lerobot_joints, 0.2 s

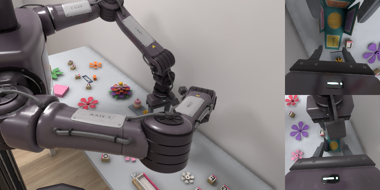R joints 92 29 -110 78 -44 32 50, 551 -19 89, -10 61 -79, 99 16 0, 54. L joints 102 12 -127 79 -58 18 78, 538 76 33, 0 0 -100, -99 -16 0, 66. Torso joints 725. Base. Camera 197 -615 733, 28 74 -61, 95 -30 7
{"right_j1.pos": 92.0, "right_j2.pos": 29.4, "right_j3.pos": -109.6, "right_j4.pos": 78.4, "right_j5.pos": -43.7, "right_j6.pos": 32.4, "right_j7.pos": 49.9, "right_grip.pos": 49, "left_j1.pos": 101.9, "left_j2.pos": 11.7, "left_j3.pos": -127.1, "left_j4.pos": 78.9, "left_j5.pos": -57.5, "left_j6.pos": 17.6, "left_j7.pos": 77.6, "left_grip.pos": 60, "t1.pos": 724.8, "forward.pos": 0.0, "left.pos": 0.0, "turn_left.pos": 0.0}

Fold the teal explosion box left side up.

{"right_j1.pos": 91.4, "right_j2.pos": 29.2, "right_j3.pos": -109.6, "right_j4.pos": 78.1, "right_j5.pos": -43.3, "right_j6.pos": 32.0, "right_j7.pos": 49.7, "right_grip.pos": 49, "left_j1.pos": 99.7, "left_j2.pos": 11.4, "left_j3.pos": -127.0, "left_j4.pos": 77.4, "left_j5.pos": -57.0, "left_j6.pos": 16.3, "left_j7.pos": 76.8, "left_grip.pos": 60, "t1.pos": 723.9, "forward.pos": -0.1, "left.pos": -0.1, "turn_left.pos": 0.0}
